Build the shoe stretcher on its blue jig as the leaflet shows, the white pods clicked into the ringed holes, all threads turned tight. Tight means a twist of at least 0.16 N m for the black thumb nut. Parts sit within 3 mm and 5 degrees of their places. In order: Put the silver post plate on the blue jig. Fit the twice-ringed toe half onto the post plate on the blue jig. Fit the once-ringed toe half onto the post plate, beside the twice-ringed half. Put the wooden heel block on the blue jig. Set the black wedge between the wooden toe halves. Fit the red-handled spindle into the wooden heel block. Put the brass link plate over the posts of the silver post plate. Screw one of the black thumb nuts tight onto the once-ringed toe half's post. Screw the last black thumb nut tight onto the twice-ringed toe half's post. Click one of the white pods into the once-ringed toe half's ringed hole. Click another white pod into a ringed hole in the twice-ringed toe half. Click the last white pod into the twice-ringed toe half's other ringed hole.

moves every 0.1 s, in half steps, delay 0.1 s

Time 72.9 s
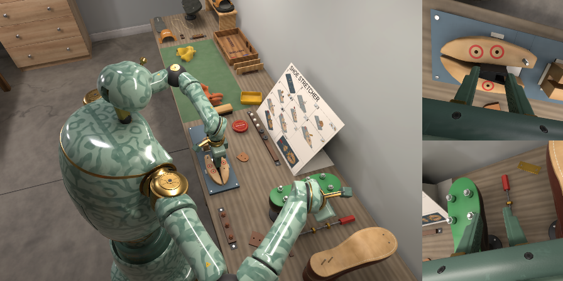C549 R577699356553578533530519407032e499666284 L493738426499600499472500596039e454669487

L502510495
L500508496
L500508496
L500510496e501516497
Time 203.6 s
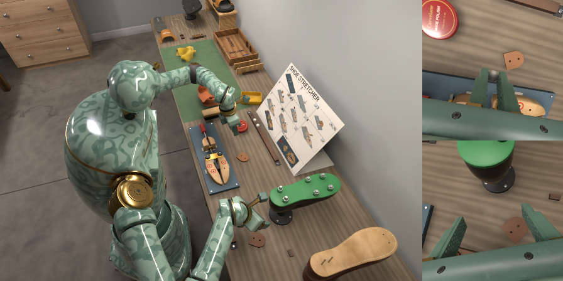C549 R527726361545582536562500422084e468683277 L512726453519598500524495403014e472690517

L450530405502526521500
L459532418501522520500
L471530445500514513500
L485522472499508507500
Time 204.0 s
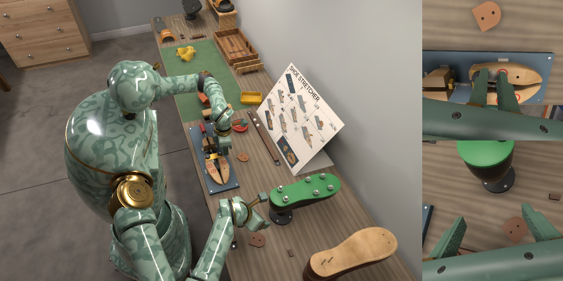C549 R527726360545582536562500422084e468684277 L501734431502600500504500400014e483692499

L493512490
hold
hold
hold
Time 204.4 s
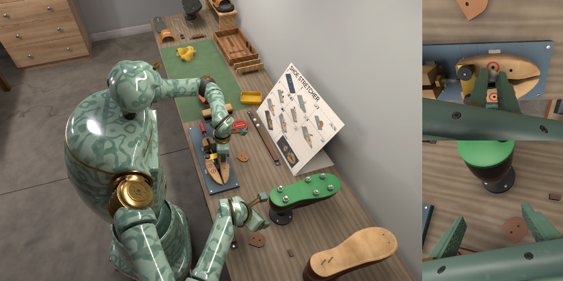C549 R527726361545582536562500422084e468683277 L499736429500600500502500400014e483694498

L502502499
L502506499499500503500
L502508499500500504500
L502510499
L500510500
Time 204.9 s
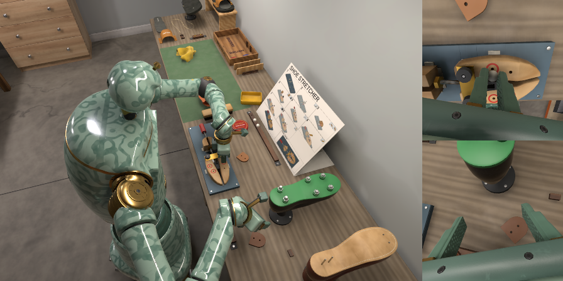C549 R527726361545582536562500422084e468683277 L500737428498600500502500400014e483695498

L498510501
L498510501
L500510500
L500512500
